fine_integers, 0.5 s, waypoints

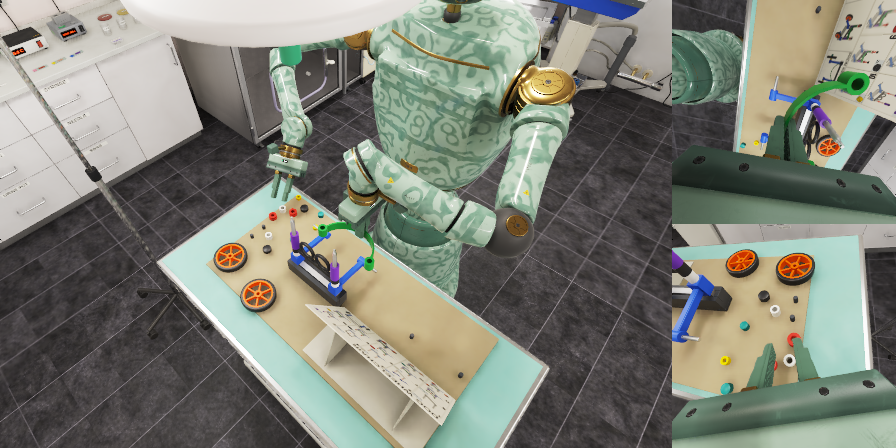R 423 -271 79, 67 24 -70, 34 -94 0, 26. L 446 74 231, 2 0 -100, 100 2 2, 4. Base. Camera 878 424 958, -44 -44 -78, -69 73 -2
42261,-27100,7913,-27379,-4871,-11473,2604,44595,7444,23057,21853,22405,269,352,0,0,0

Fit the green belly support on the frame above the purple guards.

42246,-27104,7933,-27371,-4872,-11475,2604,46888,-169,25966,21995,22129,164,0,4,0,0
